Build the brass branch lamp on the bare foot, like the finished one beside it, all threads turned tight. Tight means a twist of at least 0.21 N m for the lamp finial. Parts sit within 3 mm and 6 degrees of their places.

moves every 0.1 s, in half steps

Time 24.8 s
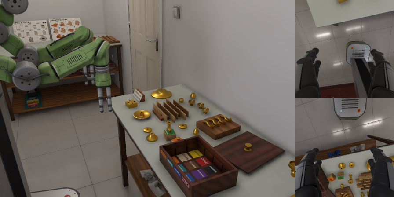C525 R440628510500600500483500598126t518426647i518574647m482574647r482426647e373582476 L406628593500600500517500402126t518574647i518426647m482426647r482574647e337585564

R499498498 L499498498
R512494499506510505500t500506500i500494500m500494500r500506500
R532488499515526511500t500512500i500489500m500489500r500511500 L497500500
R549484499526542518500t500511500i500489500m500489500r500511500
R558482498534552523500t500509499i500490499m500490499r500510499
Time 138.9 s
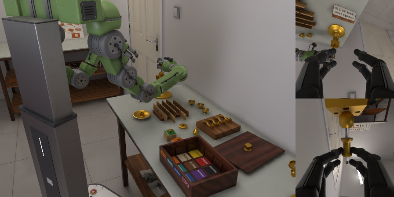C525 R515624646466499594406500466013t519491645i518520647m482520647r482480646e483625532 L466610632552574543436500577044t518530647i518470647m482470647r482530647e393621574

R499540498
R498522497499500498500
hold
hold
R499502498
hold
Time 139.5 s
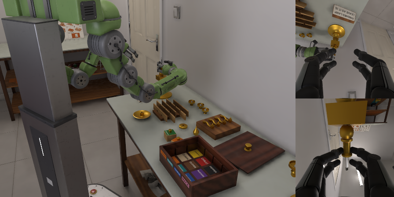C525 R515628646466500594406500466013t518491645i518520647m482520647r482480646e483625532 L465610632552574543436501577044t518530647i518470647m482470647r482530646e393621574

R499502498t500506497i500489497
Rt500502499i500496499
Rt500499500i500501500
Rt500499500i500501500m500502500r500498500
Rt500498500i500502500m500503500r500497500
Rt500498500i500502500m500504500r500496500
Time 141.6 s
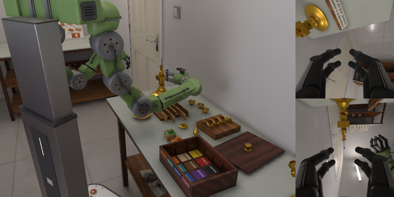C525 R528627601467500594406500467054t518465646i518535647m482535647r482466647e479633511 L451629646523583550404528498017t518517646i518485645m482484645r482516645e390623574

R526492392 L473532527484456492500r500501501
R522494405 L478526521490466493500
R518494420 L482520516494476495500
R513494439 L487512509496488498500i500499500
R508494457 L494506505497494500500
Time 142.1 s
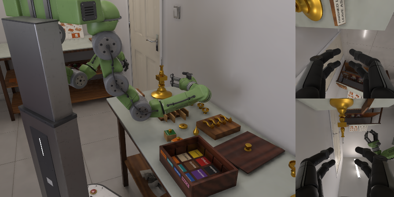C525 R533626580466500594406500466054t518465646i518535647m482535647r482466647e479634504 L446634651516587547409531473020t518518647i518482647m482481647r482519647e390622576

R504496475
R501498487
R499498496 L497498500
hold
hold
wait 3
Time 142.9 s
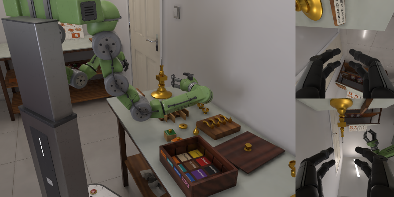C525 R534626577466500594406500466054t518465646i518535647m482535647r482466647e480634503 L446635651515587547409531472021t518518647i518482647m482481647r482519647e390622576

B500498495
B500495487
B500492477
B500489468
B500486458
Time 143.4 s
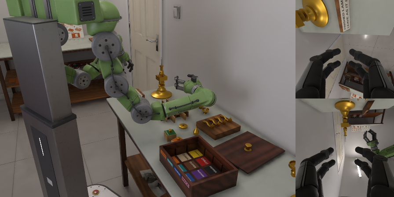C525 R540626567472500596404500472054t518465646i518535647m482535647r482466647e482634496 L457635646518587546408531478021t518518647i518482647m482481647r482519647e397622575

B500483450
B499480443
B499478437
B499476431
L498498497 B499475426
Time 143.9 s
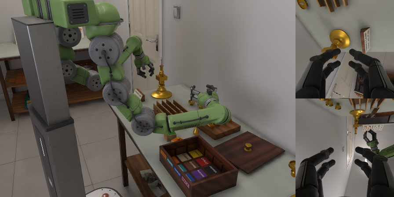C525 R557626527494500600400500494054t518465646i518535647m482535647r482466647e484634470 L493635622528587541405531499021t518518647i518482647m482481647r482519647e419622566

B499474423
B499473420
B499472419
B498472419
B498472420
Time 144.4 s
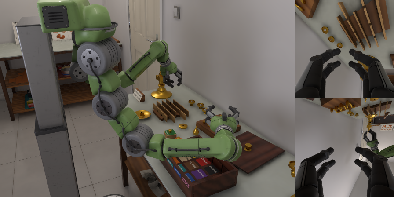C525 R564626468524500597403500524054t518465646i518535647m482535647r482466647e478634436 L532635578539587531409531527021t518518647i518482647m482481647r482519647e444622547

B499473422
B499474425
B499476430
B499478435
B500480441
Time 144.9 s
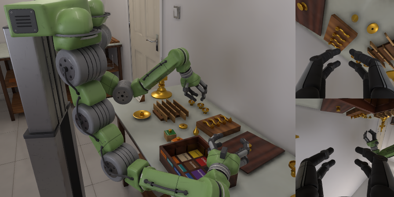C525 R556626415549500587413500549054t518465646i518535647m482535647r482466647e464634408 L554635529546587519420531551021t518518647i518482647m482481647r482519647e461622523

B500482448
B500485456
B499488465
B500491474
B500494483
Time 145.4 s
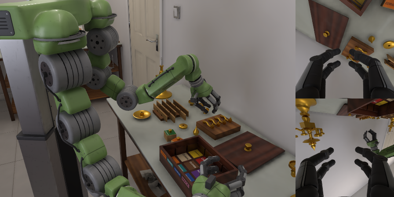C525 R544626387562500578422500562054t518465646i518535647m482535647r482466647e453634394 L561635500548587512429531563021t518518647i518482647m482481647r482519647e468622508

hold
hold
hold
hold
hold
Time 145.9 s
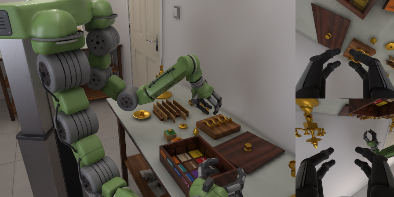C525 R544626385563500578422500563054t518465646i518535647m482535647r482466647e452634393 L561635498548587511429531564021t518518647i518482647m482481647r482519647e468622507

hold
L503512518494484505500
L508528539486464508500
L512536551481450509500
L514540554478442511500
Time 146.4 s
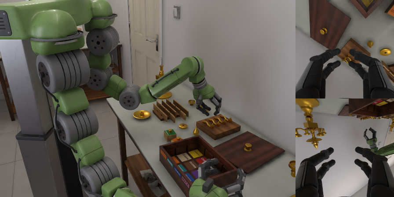C525 R543626385563500578422500563054t518465646i518535647m482535647r482466647e452634393 L563640504541590514416532543021t518518647i518482647m482481647r482519647e471621508

L513540552478438514500
L512540551478436514500
L510540547477438512500
L510540545478440511500
L509538540483448510500
